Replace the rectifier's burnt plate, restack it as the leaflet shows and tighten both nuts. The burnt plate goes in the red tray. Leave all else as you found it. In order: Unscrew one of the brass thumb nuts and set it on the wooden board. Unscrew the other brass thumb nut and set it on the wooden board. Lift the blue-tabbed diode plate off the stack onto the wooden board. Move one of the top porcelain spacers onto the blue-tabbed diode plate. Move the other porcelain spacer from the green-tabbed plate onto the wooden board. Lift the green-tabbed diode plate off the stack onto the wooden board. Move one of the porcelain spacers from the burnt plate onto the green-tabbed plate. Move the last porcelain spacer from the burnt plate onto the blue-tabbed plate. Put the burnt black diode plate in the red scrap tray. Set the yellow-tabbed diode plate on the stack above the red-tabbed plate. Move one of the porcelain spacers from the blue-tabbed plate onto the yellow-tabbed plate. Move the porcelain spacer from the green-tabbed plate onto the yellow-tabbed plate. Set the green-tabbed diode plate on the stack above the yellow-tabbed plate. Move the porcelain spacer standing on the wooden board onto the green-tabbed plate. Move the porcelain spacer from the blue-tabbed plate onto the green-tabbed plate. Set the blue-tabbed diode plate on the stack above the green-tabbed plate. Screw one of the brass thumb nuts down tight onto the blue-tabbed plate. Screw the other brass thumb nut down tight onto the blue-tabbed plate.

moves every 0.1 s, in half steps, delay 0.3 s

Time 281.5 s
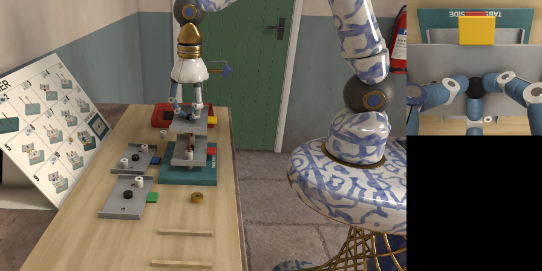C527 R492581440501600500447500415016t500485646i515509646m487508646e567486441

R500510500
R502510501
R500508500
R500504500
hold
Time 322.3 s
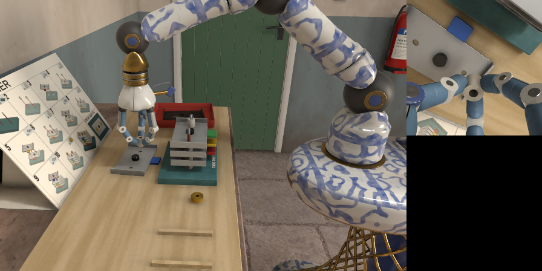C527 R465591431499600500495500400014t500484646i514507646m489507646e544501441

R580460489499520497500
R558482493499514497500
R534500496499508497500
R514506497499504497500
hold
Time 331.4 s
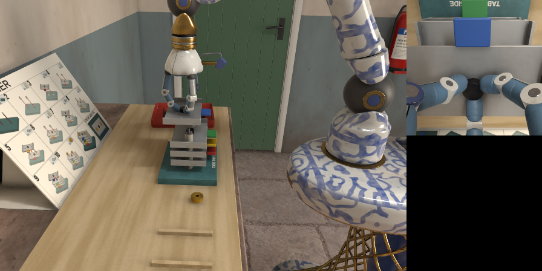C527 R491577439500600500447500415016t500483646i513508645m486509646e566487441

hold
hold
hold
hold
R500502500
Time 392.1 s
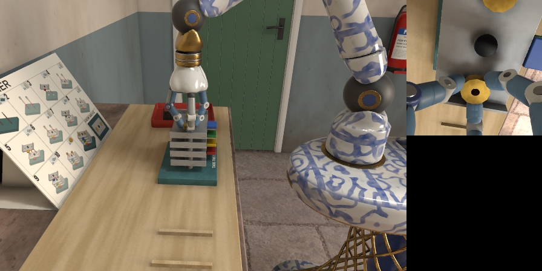C527 R492583428500600500587500451023t500481646i518509646m484510645e565487444

R503498502500612500500
R503498502500616500500
R503498502498614499500
R503500502498614499500
R504498501500612500500
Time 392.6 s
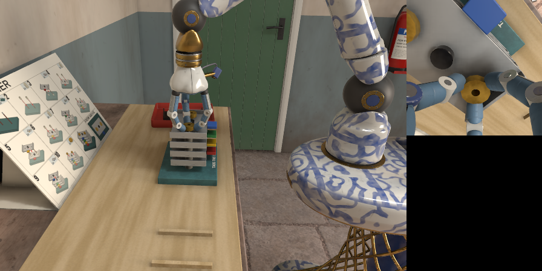C527 R492583428500600500500500400023t500482646i518510646m483510646e566487440

R504498501500612500500t501511495m514491492
R503498499500614500500
R503500499500614500500
R503500499500614500500
R503498499500616500500t501512495i482492492m513490493
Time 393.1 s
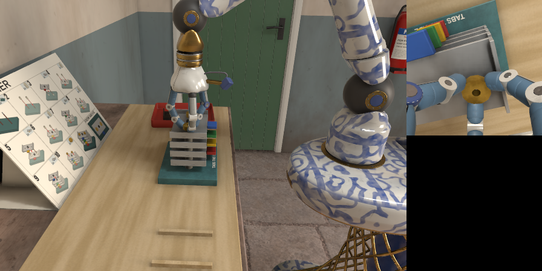C527 R493583428500600500419500442023t500482646i518509646m484511646e567486437

R503498499500614500500
R503498499500612500500
R501498498500614500500
R500498500500616500500
R500498500500614500500t501511494i481491490
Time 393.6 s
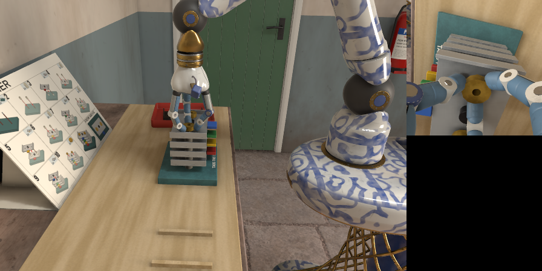C527 R493583428500600500414500552023t500482646i518510647m484510646e567486432

R500498500500614500500
R500500500500616500500
R500500500500614500500t501511495
R500498500500612500500
R499500502500614500500
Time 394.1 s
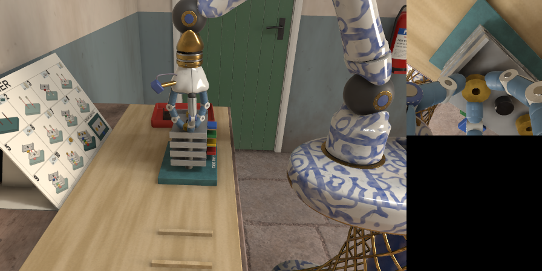C527 R493583428500600500505500600022t500482646i518510647m484510646e567487429

R499498502500608500500t501512495m513492493
R500498500500566500500
R502498501500524500500
R502498501
hold
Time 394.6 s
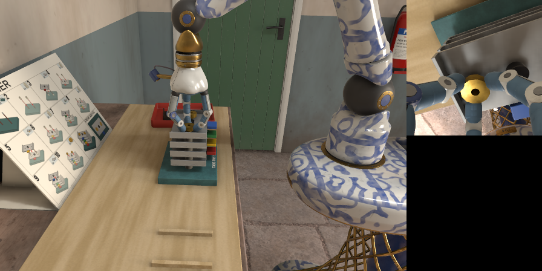C527 R492583428500600500586500551023t500481646i518510646m483509646e567487425

Rt501510496i486493493m510495495
R502490501t500503499i495498498m504498499
R502484504500492500500t500499500i501500500m499500500
R502486504502452501500t500499500i501501500m499501500
R502492501502410501500t500499499i502501499m499501499
R500498500501390498500t500498500i502501500m498502500
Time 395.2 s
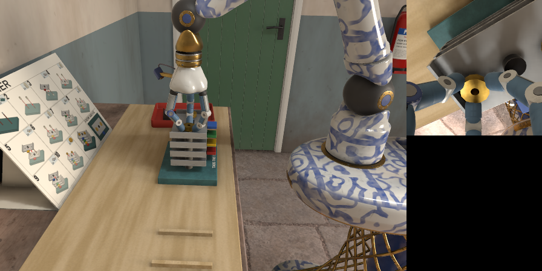C527 R492582428500600499588500547024t500480647i518510647m482509647e567487426

R500500500501388498500t500498500
R500500500500386500500m499501500
R500500500500388500500m499501500
R500500500500388500500t500499500i501501500
R500500500500388500500
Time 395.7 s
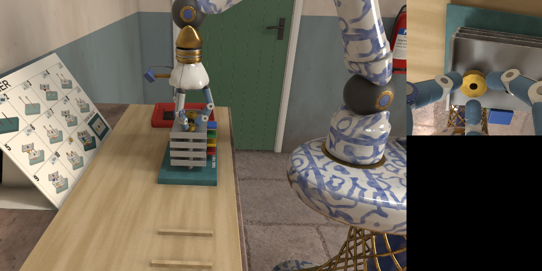C527 R493581428500600501521499598029t500477647i520511646m480510646e567486429

R500498500500386500500m500501500
R500498500500386500500
R500500500500386500500
R500500500501386498500
R500500500501386498500
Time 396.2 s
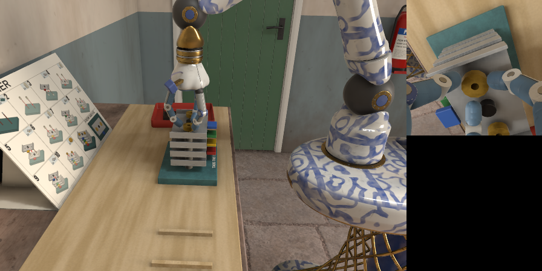C527 R493581428500600501433499574031t500476647i520512646m480511646e568486432

R500500500500386500500
R502500501500386500500
R500498500500386500500
R500498500500386500500
R500500500500388500500
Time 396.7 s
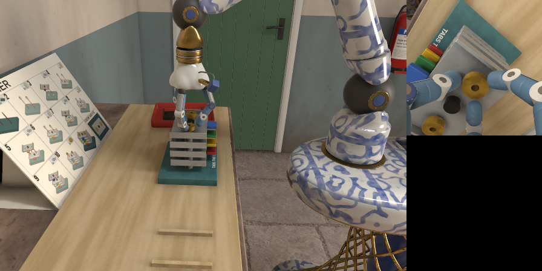C527 R493581428500600500403500477031t500476647i521512646m480512646e567486435

R500500500500386500500
R500500500500386500500
R500500500502386501500
R500500500502386501500
R500500500501386498500
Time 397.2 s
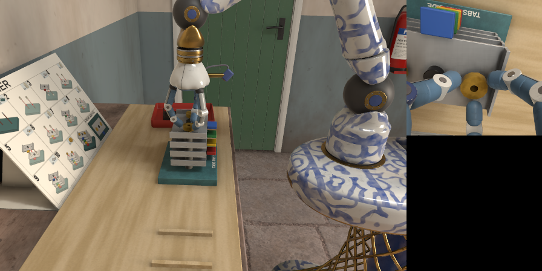C527 R493581428500600500482499402031t500476647i521512646m480512646e567486439

R500500500501388498500
R500500500500388500500
R502498501500394500500
R500498500500434500500
R500500500
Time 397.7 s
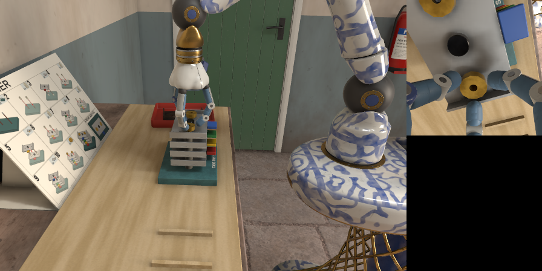C527 R493581428500600500577500437031t500476647i521512646m480512646e566487443

hold
R500500500500500500500
hold
Rt500503500i498499500m502499500
R500506500t500505500i496498500m504498500
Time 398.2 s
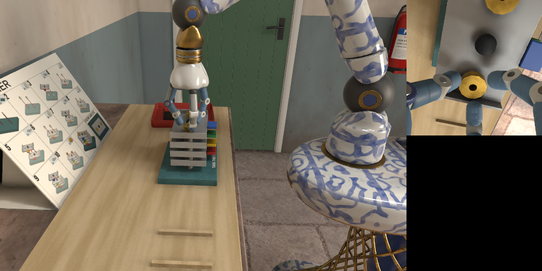C527 R493581428500600500596500472031t500476647i521512646m480512646e566487444

R500512500500508500500t500505500
R500510500500550500500t500501500i496498500m504498500
R502504501500594500500t500504498i497498498m504498498
R502502501500616500500t500511495i490494495m509493495
R500502500500622500500t500517492i483491491m514488491
R500500500500622500500t500517492i483492490m516486490
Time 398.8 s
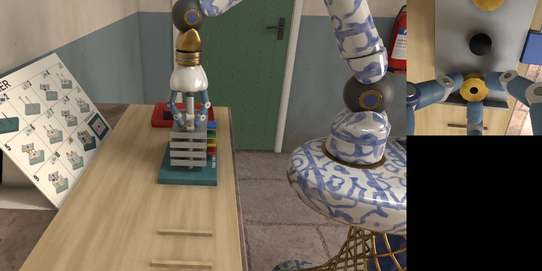C527 R493582428500600500581500441026t500478647i518510647m484512646e566487443

R502498501500622500500i483493491
R499498502500620500500t500515493m515486490
R499500502500622500500m515485490
R501498503500620500500
R501498503500620500500
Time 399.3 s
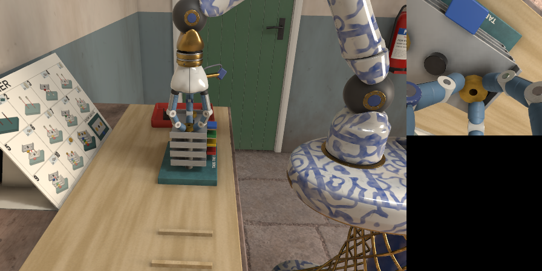C527 R493583428500600500481500402023t500481646i516509645m484512646e566486438

R501500503500620500500
R501498503500622500500
R501498503500620500500i483493491m515484490
R502500504500620500500
R502498504500622500500
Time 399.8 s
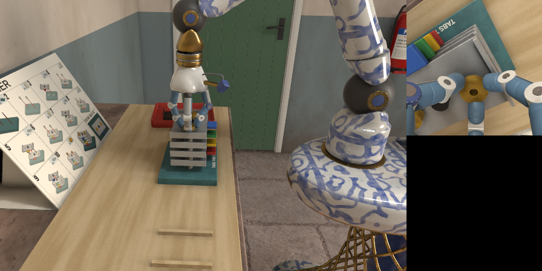C527 R492583428500600500407500464023t500481646i516509645m484512646e567486435

R502498504500622500500
R503498502500622500500m514483490
R503498502500620500500
R503498502499618502500
R505498503500620500500
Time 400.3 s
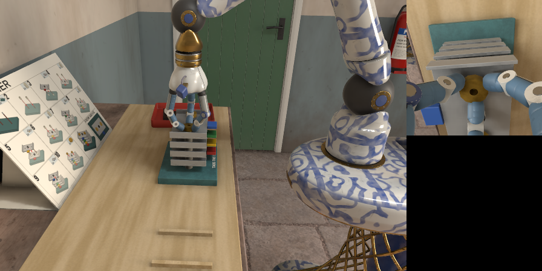C527 R492583428500600501436500577023t500481646i516509645m484511646e566487431

R503500502500620500500
R504500501500620500500i482495491m513483490
R504498501500622500500
R504498501500620500500
R504498498500618500500
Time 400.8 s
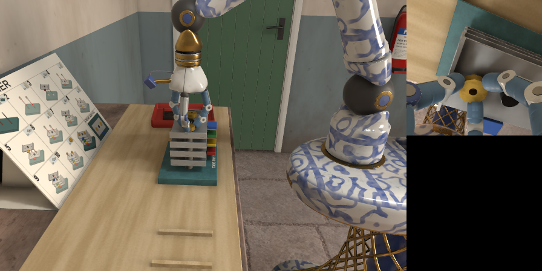C527 R492583428500600500540500592023t500480646i516509645m484510646e567487427

R504498498500612500500i484494492
R501498498500572500500
R501498498500526500500
hold
hold
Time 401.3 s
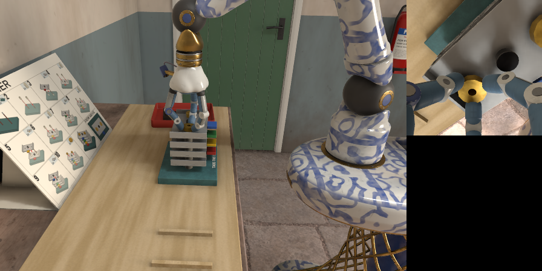C527 R492583428500600500598500518023t500480647i515509645m482509646e567487423

R501492498t500508497i493497497m508492496
R501486498500492500500t500501500i500499500m501500500
R501486498500450500500t500499500i501500500m499500500
R501492498500404500500t500499500i502501500m499501500
R500498500500382500500t500498500
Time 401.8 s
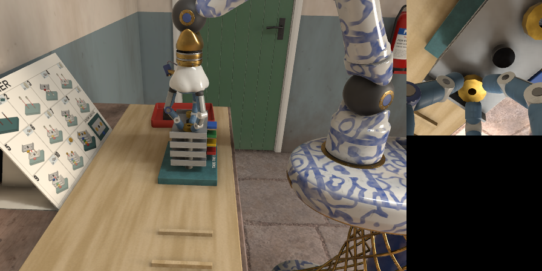C527 R492582428500600500598500519024t500479647i515509645m481509646e567487424

R500500500500382500500t500498500i503502501m499502500
R502500501500382500500i503502501m499502500
R500500500500378500500
R500500500500380500500i502501500
R500500500500380500500
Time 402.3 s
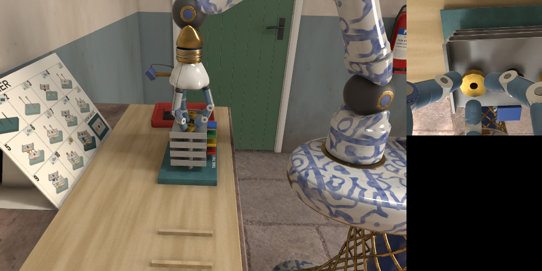C527 R493581428500600500536500593028t500477647i518511646m481511646e568486427

R500500500500380500500i501500500
R500498500500378500500
R500498500500380500500
R499500502502380501500
R500500500500380500500
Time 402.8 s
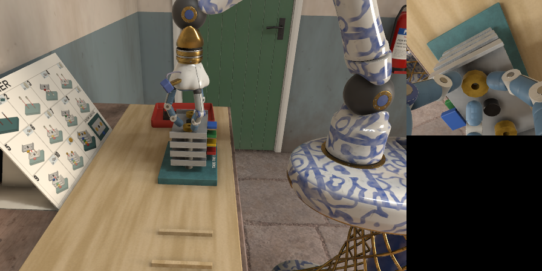C527 R493581428500600500440500580030t500477647i520512646m480512646e567486430

R500500500500378500500
R500500500500380500500
R500498500500382500500
R500498500500380500500
R500500500502380501500
